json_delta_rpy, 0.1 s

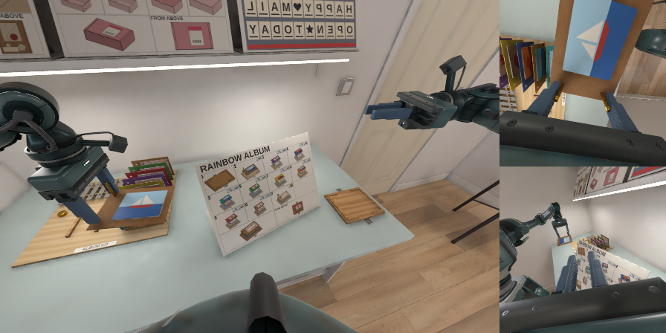R 519 -261 407, -2 100 -10, 100 2 1, 20. L 329 347 260, -2 1 -100, -98 -21 2, 73. Base. Head 4 39. Camera 115 6 554, 78 5 -63, 7 -100 0

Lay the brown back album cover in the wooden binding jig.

{"left": {"position": {"x": -4.0, "y": -20.4, "z": -5.5}, "grip": 0.56}}
